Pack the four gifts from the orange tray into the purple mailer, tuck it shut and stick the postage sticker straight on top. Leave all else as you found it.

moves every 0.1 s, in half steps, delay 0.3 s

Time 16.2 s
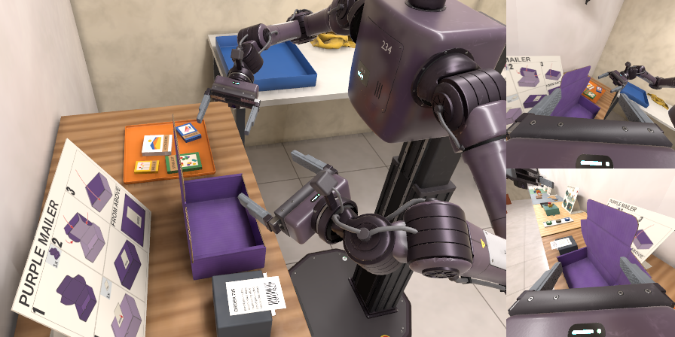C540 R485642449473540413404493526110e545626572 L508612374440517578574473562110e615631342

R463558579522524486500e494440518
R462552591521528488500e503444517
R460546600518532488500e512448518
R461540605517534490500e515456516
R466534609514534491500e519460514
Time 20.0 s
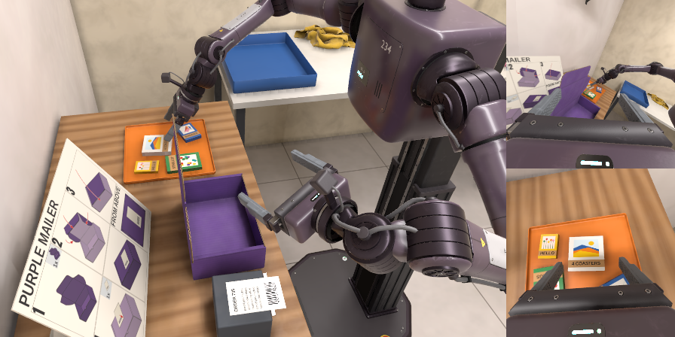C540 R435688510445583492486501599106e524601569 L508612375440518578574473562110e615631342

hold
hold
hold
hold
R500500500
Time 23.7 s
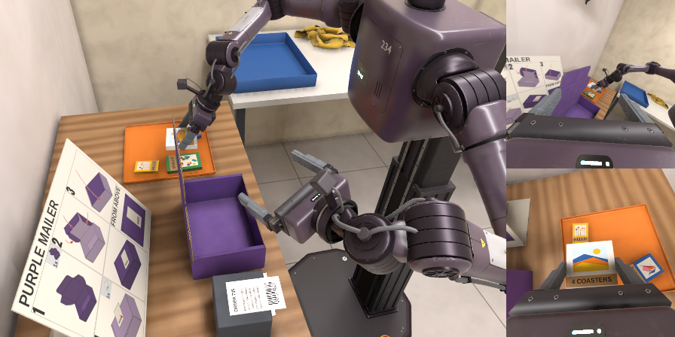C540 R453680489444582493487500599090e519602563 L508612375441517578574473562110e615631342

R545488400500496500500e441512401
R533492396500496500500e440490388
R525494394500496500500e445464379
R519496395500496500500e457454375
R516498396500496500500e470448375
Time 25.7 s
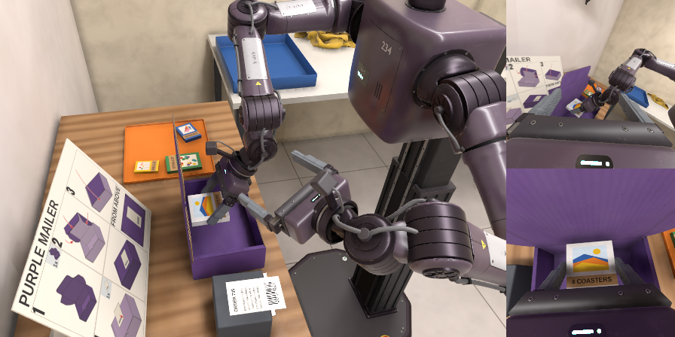C540 R477678417445583487478500598090e499592493 L508612374440517578574473562110e615631342

R502570501
R502550501
R503528502
hold
hold
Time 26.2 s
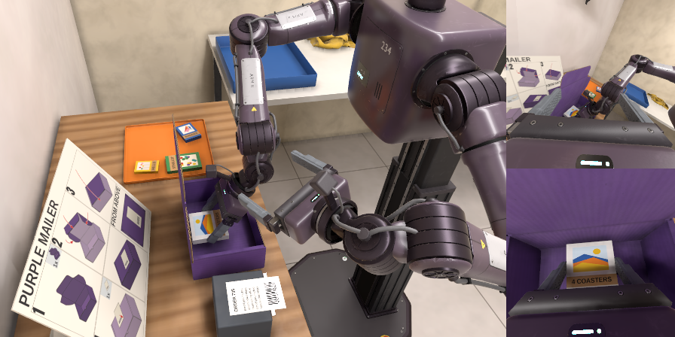C540 R476696417445583488478500598090e501602491 L508612374440518578574473562110e615631342

hold
R500498503
R500498503500500500514
hold
hold
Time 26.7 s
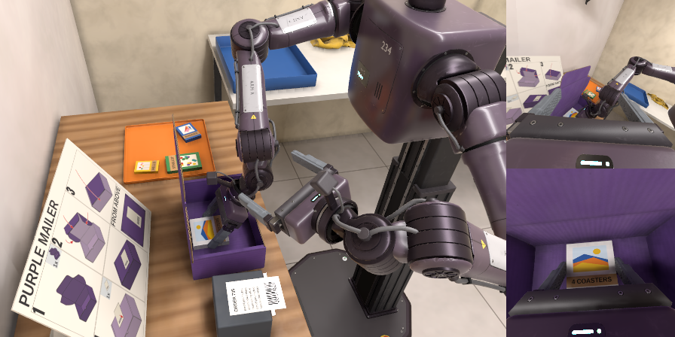C540 R476700417445582487478500598090e501604491 L508612374440517578574473562110e615631342

hold
hold
hold
R503480502
R505446504
R506416505e493456507
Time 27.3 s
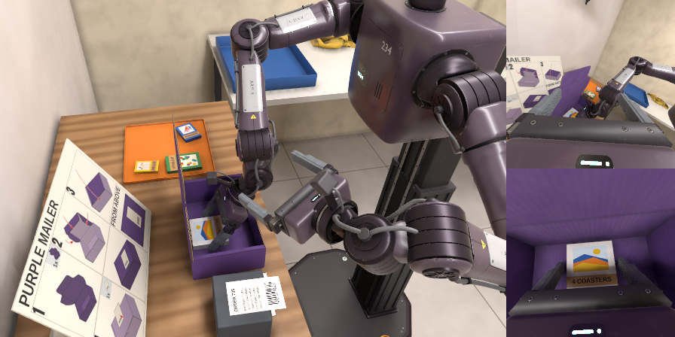C540 R476700417445583487478500598104e501604491 L508612374440517578574473562110e615631342

R509400509e490444510
R506408529
R498434565500500503500
R491464595
R487486607499500502500
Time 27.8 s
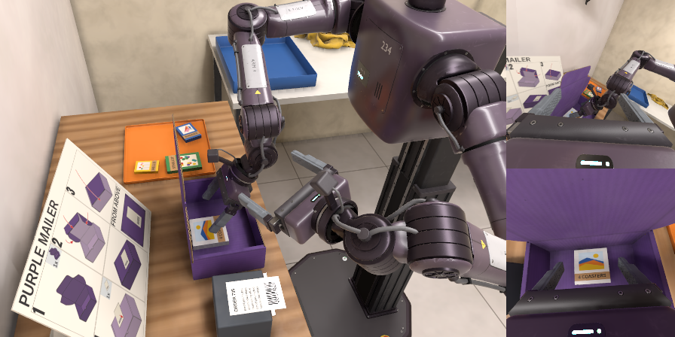C540 R478681418445582487478501597104e500595493 L508612374441517578574473562110e615631342

R485496610
R486502611500498503500
R484504607
R478510605e528490609
R471518602e535494605
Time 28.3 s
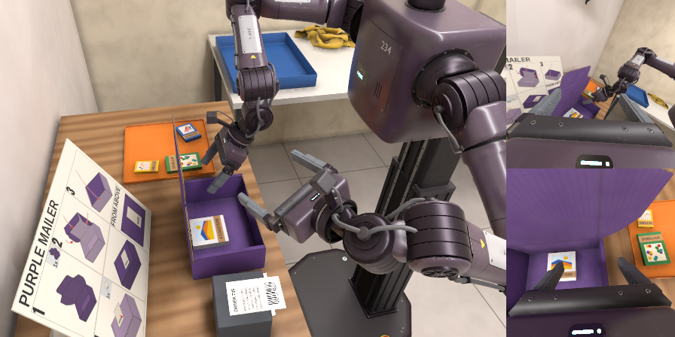C540 R474674445443581486477501597104e497588518 L508612375441517578574473562110e615631342

R465528600499500502500e545504602
R456536594e548510587
R450542587e539510565
R452544574500498500500e533516546
R459538557e526526536
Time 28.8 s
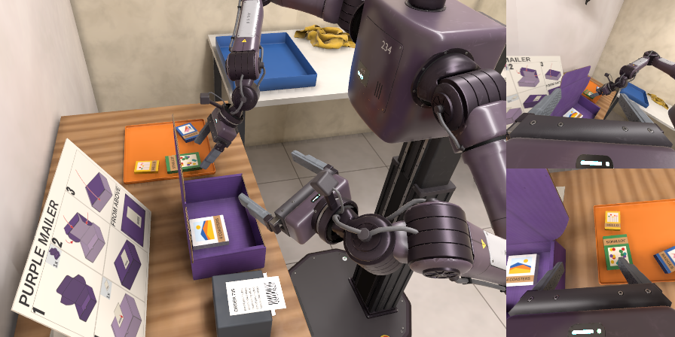C540 R466680472442580486477500597104e506587548 L508612374440517578574473562110e615631342

R474524536
R491508516
hold
hold
hold
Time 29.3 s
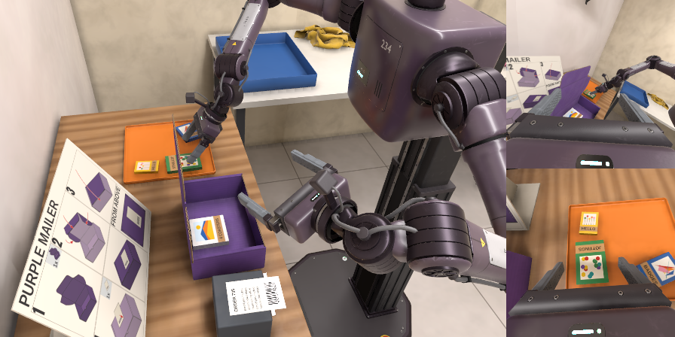C540 R455689487442580486476500597104e515591560 L508612375440518578574473562110e615631342

R502500501
R502502501500500500492
R499508502
R496514499
R494520498
R491522499499500502492
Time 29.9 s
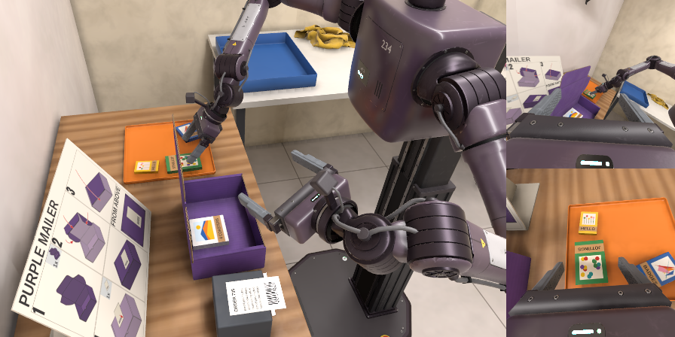C540 R455689487442580486476500597104e515591560 L508612375440517578574473562110e615631342

R491522499
R493522500
R496518499
R497516500
R497512500
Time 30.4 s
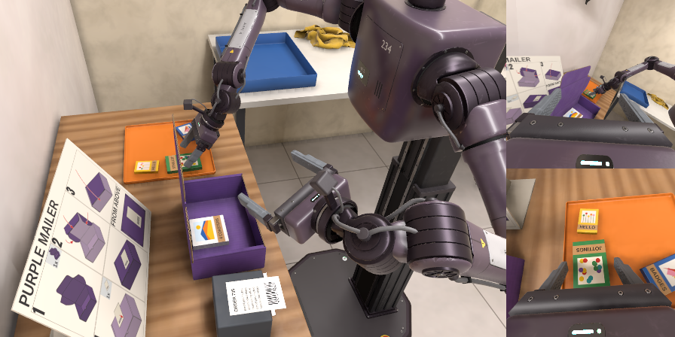C540 R453695487442580485476501597088e513594558 L508612374440517578574473562110e615631342

R497510500
hold
R502502501
hold
hold
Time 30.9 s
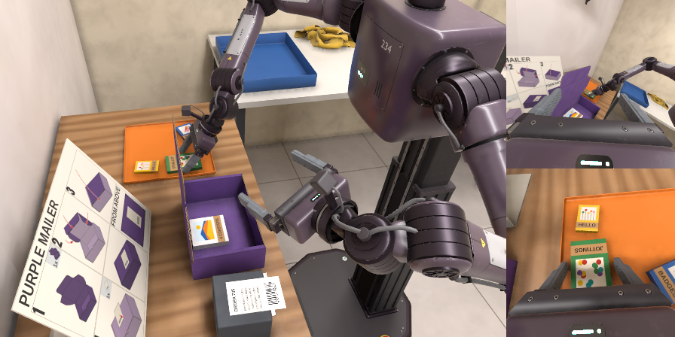C540 R452699486442580485476501597088e511596556 L508612374440517578574473562110e615631342

R502498501500500500492
hold
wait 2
R500498503500500500492
hold
R502498501500500500492
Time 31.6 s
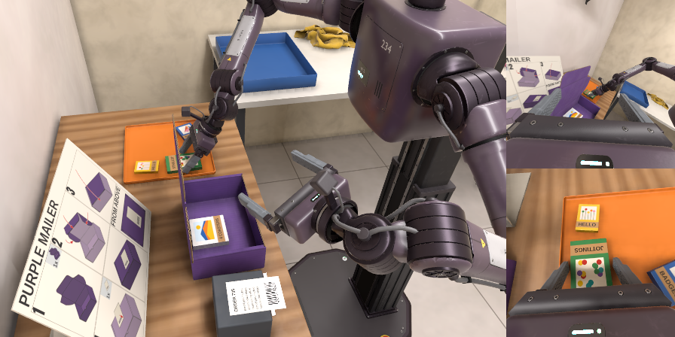C540 R452700486442580485476501597080e511596555 L508612374440517578574473562110e615631342

hold
R502494501
R503466502
R508436499
R528422488
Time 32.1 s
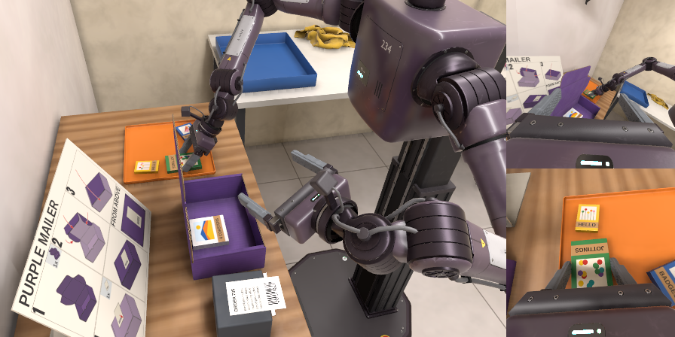C540 R451700486442580485476500597073e511596555 L508612375440517578574473562110e615631342

R550426475e504470505
R567434462
R572446451
R562460434502502501500
R550470418
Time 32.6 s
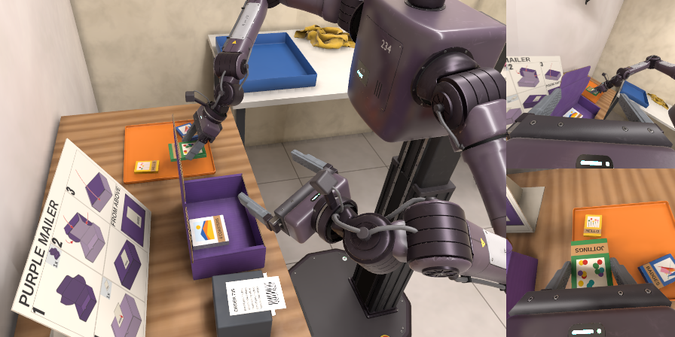C540 R457685483442580485476501597073e514590560 L508612375441517578574473562110e615631342

R536484405e441498391
R524494399
R515496397
R517498398
R518498400498502499500
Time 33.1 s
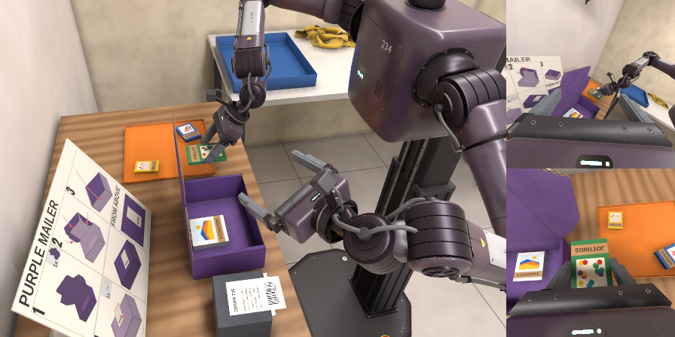C540 R472675464442580486477500597073e504588543 L508612375440518578574473562110e615631342

R517498401
R515498400500500500500e499508393
R513500403e507496394
R509510425e510488414
R505520452e512496442
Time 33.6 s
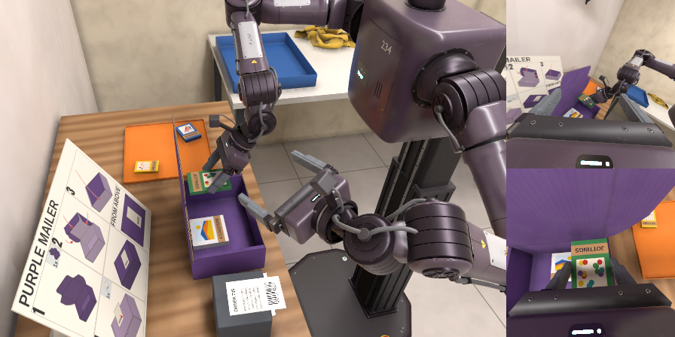C540 R476675435442580487478500598073e497592512 L508612374440517578574473562110e615631342

R502514480
hold
hold
hold
R502498501
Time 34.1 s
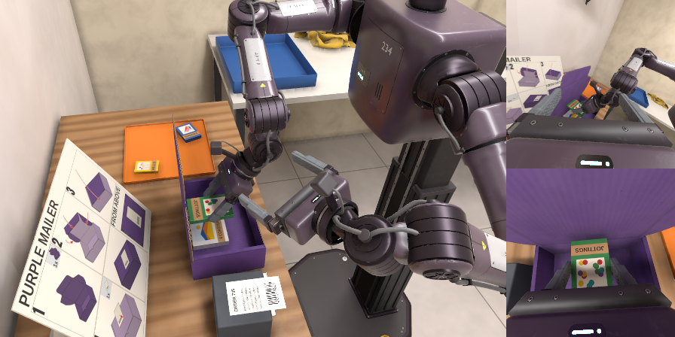C540 R478678417442580487478500598073e500591492 L508612374440517578574473562110e615631342

hold
R502514501
R500542503
R500560503
R500564503
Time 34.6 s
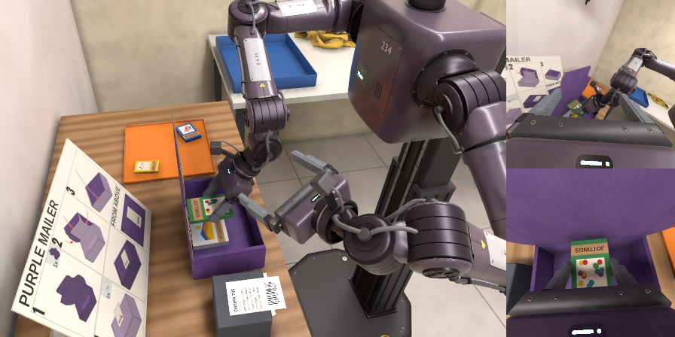C540 R478678417442580487478500597073e499591493 L508612374440517578574473562110e615631342

R499554502
R500538503
R503522502
hold
hold
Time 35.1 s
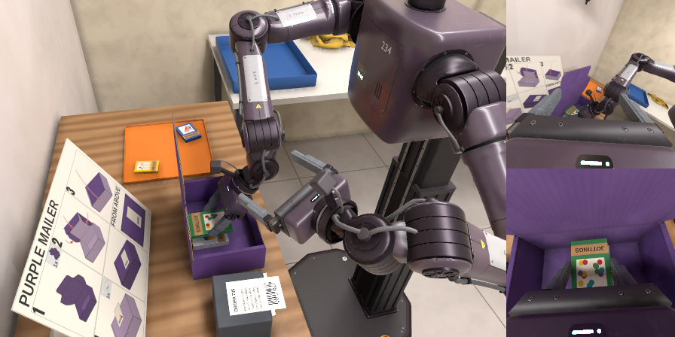C540 R477693417442580487478500598073e501599491 L508612374440517578574473562110e615631342

hold
hold
hold
R502498504
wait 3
R500498503500500500528
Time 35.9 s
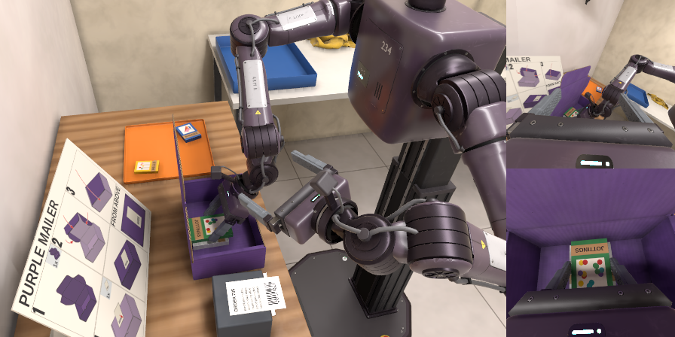C540 R477696418442580487478500597073e501601490 L508612374440517578574473562110e615631342

hold
hold
hold
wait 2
R505480504
R508448503
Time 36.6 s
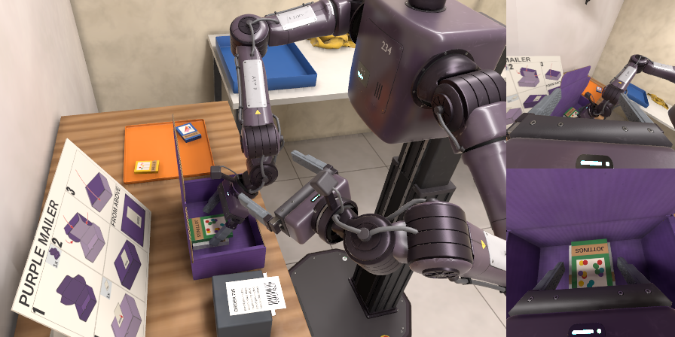C540 R477695418442580487478500597101e501601490 L508612374440517578574473562110e615631342

R507420510
R505406521e488450523
R497420545500496500500e489448549
R487454577500492500500
R477482600500490500500
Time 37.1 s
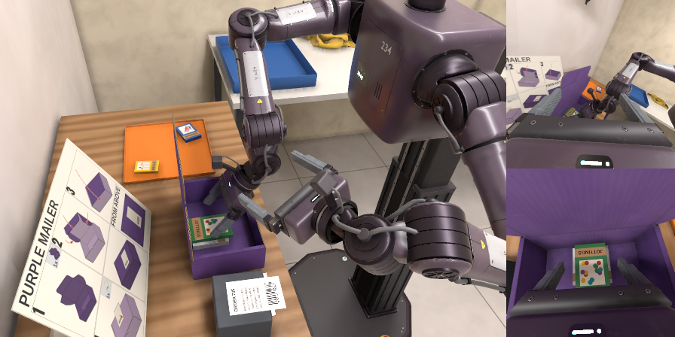C540 R478686418442580486477500597101e500596493 L508612374441517578574473562110e615631342

R475496606500490500500
R475498606500490500500
R476498601500490500500e522482620
R476500601500490500500e533482618
R478502602500490500500
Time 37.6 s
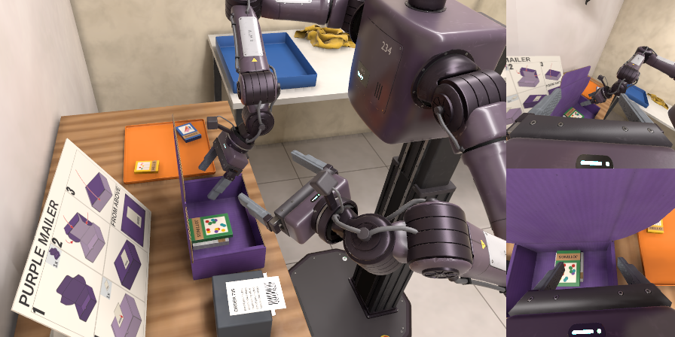C540 R474674439443580482471500596101e497587517 L508612375441517578574473562110e615631342

R478504605500490500500
R477508607500490500500
R478512605500490500500e578524603
R478516602500490500500e579528589
R479522604500492500500e579524572
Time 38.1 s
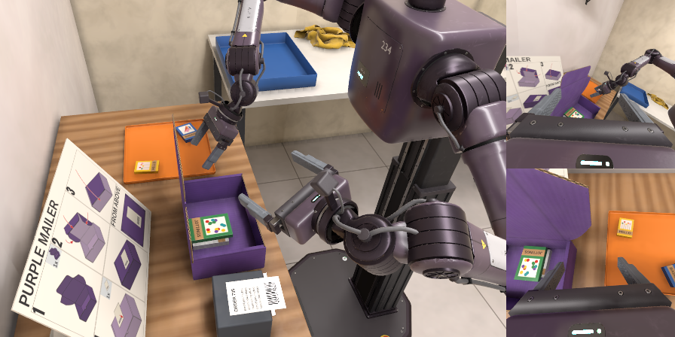C540 R467675466445580477462500592101e508583551 L508612374440517578574473562110e615631342

R481524602499492502500e575520559
R483526602500492500500e568516546
R481526602500492500500
R482528600500492500500
R482528600500492500500
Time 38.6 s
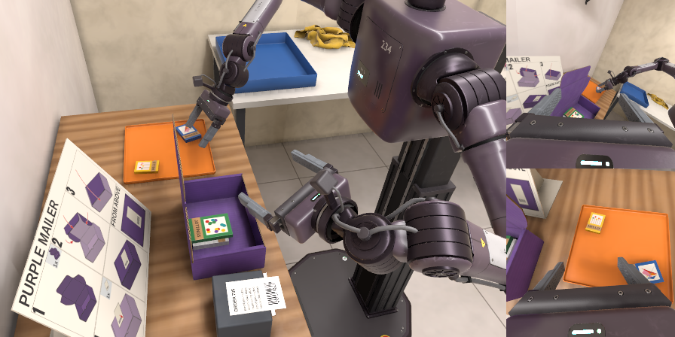C540 R461680495447580472454500589101e530589574 L508612375441517578574473562110e615631342

R484524590500494500500
R487518572500496500500
R493512547502496501500
R499504519
hold
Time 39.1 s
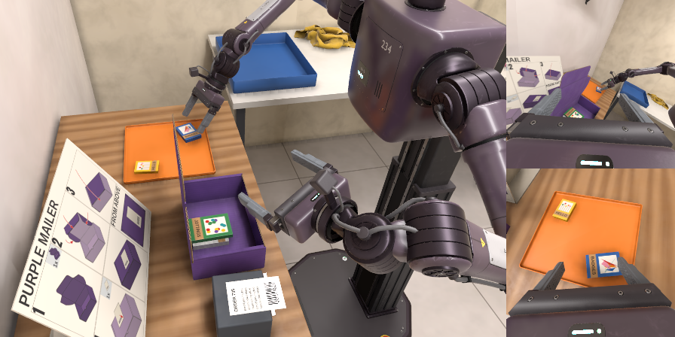C540 R455688521450580468448501585101e543592581 L508612375440518578574473562110e615631342

hold
hold
hold
R502498497
hold
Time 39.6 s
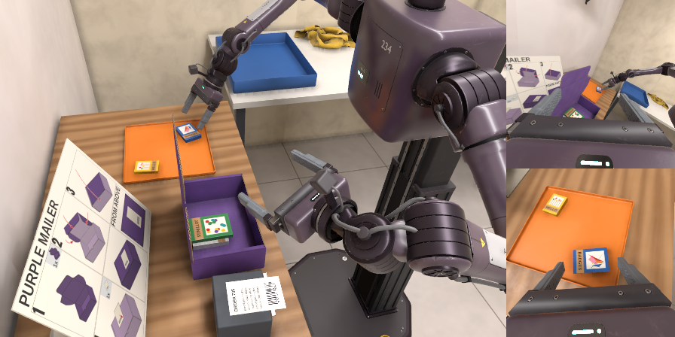C540 R454689528450580468446500584101e544592582 L508612375440518578574473562110e615631342

hold
hold
R492522494
R485544489
R485550489
R487540493
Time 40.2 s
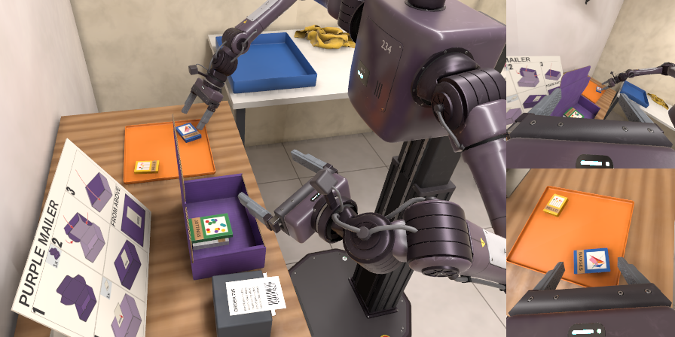C540 R454689527450580468446500584101e544592582 L508612375440518578574473562110e615631342

R495520496
R503504500
hold
hold
hold
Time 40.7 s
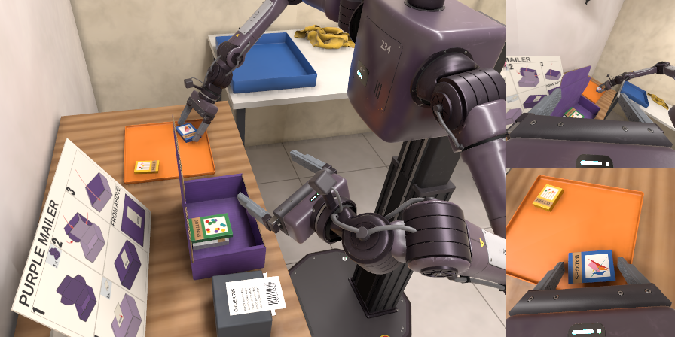C540 R450700525450580468446500584101e535594577 L508612375440518578574473562110e615631342

hold
R500498500
R500498503
hold
hold
